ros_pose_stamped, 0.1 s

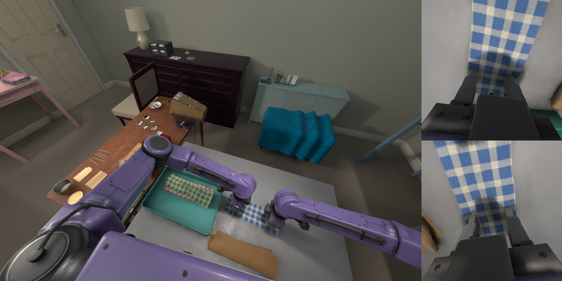R 340 -206 17, 0 -1 -100, 98 -18 0, 50. L 370 -51 17, 0 0 -100, -98 19 0, 50. Base. Camera 126 18 729, 64 15 -75, 23 -97 0
right_pose: {position: {x: 0.3404, y: -0.2060, z: 0.0169}, orientation: {x: 0.770, y: 0.639, z: -0.005, w: 0.003}}
right_gripper: {position: 0.0498}
left_pose: {position: {x: 0.3703, y: -0.0508, z: 0.0171}, orientation: {x: 0.635, y: -0.772, z: -0.002, w: 0.001}}
left_gripper: {position: 0.0495}
base: {forward: 0.0000, left: 0.0000, turn_left: 0.000}

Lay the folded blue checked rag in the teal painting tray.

right_pose: {position: {x: 0.3405, y: -0.2060, z: 0.0157}, orientation: {x: 0.770, y: 0.638, z: -0.005, w: 0.003}}
left_pose: {position: {x: 0.3704, y: -0.0509, z: 0.0150}, orientation: {x: 0.635, y: -0.772, z: -0.002, w: 0.001}}
base: {forward: 0.0001, left: 0.0000, turn_left: 0.000}
